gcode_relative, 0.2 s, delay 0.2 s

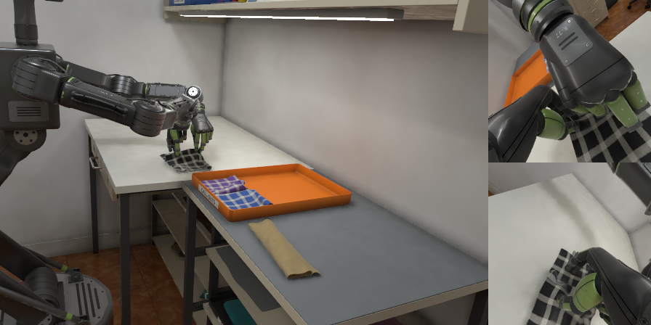R 504 -5 851, 5 0 -100, 0 100 0, 46, tips 15 16 124, 24 77 126, 7 77 126, -10 40 66, -21 39 60. L 595 -8 854, 0 -1 -100, 0 100 -1, 0, tips 15 -37 125, 22 -50 125, 4 -48 126, -10 -43 56, -22 -42 51. Base. Camera 68 -1512 1318, 42 86 -30, 91 -42 7

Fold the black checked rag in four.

T1 G91 G1 X2.0 Y0.4 Z-3.6
T2 G91 G1 X0.0 Y0.0 Z0.0 A0.0 B0.0 C0.0 S0.2
